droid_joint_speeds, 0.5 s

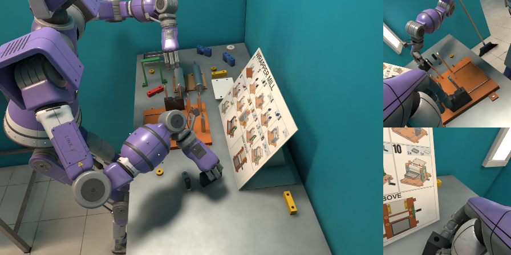R joints 38 44 -35 117 7 -92 101, 474 -264 61, 21 15 -97, 56 -83 0, 14, tips 17 31 124, 23 61 125, 4 60 125, -12 58 122. L joints 47 61 -24 120 97 -82 -49, 363 201 174, -1 1 -100, 0 100 1, 34, tips 15 -22 124, 21 -71 125, 4 -71 125, -13 -71 121. Torso joints 468. Base. Camera 408 -871 878, 1 70 -71, 99 -9 -7

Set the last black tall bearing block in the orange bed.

[0.04, 0.26, 0.05, 0.32, 0.34, 0.15, -0.33, 0.99, 0.000, 0.000, 0.000, 0.000, 0.000, 0.000, 0.000, 0.000, 0.000, 0.000, 0.000, 0.000, 0.00, 0.00, 0.00, 0.00, 0.00, 0.00, 0.00, 0.64, 0.000, 0.000, 0.000, 0.000, 0.000, 0.000, 0.000, 0.000, 0.000, 0.000, 0.000, 0.000, 0.000, 0.000, 0.000, 0.000]
